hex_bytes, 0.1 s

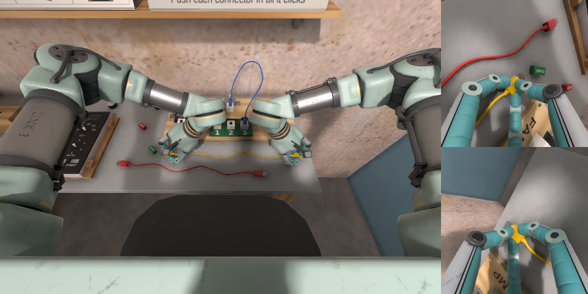R 262 498 323, 62 79 -1, -79 62 2, 10, tips 0 -10 146, 14 6 145, -13 6 145. L -175 497 331, -62 79 1, -79 -62 1, 10, tips 0 9 145, 15 -6 145, -13 -5 145. Base. Head 0 54. Camera 514, 0 82 58, 100 0 0

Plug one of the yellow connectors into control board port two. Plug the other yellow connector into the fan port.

7FE7E07D9800800800FFF80080D8007F37F37F380E7FF7F47FE8257CD800800800FFF8008008007E780D7F480C8007F4800800800800800
